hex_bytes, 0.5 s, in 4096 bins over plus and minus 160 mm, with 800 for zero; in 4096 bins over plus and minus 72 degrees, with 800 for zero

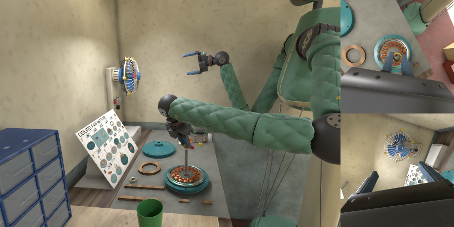R 103 56 1300, -97 17 19, 23 90 37, 110. L 67 370 824, 34 89 31, 67 0 -74, 22. Base. Camera 1403, 0 27 96, 100 0 0

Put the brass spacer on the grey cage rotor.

8008008008008008000007E37DC8C7800800800FFE800800800
